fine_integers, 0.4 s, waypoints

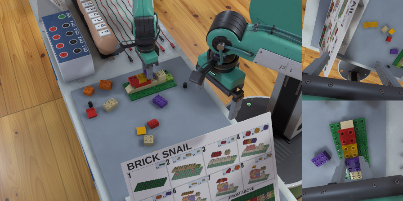R 534 -262 84, 0 1 -100, -21 -98 -1, 31. L 601 148 347, 1 0 -100, 0 -100 0, 110. Base. Camera 1057 545 1020, -36 -55 -75, -81 58 -3
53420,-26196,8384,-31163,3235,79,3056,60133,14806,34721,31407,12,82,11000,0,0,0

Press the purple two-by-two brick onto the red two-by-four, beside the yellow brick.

53379,-26226,7617,-31159,3237,76,0,60116,14796,34728,31390,11,82,11000,3,17,-1
